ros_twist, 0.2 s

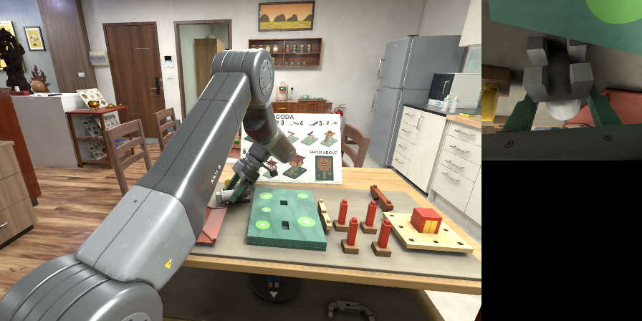R 651 -61 901, -22 55 -81, -93 -36 0, 58. Base. Camera -97 -183 1299, 93 11 -34, 11 -99 0

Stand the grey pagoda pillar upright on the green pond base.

twist: {linear: {x: -0.001, y: 0.012, z: -0.016}, angular: {x: 0.00, y: 0.00, z: 0.00}}
gripper: {position: 0.058}
cmd_vel: {linear: {x: 0.000, y: 0.000}, angular: {z: 0.00}}
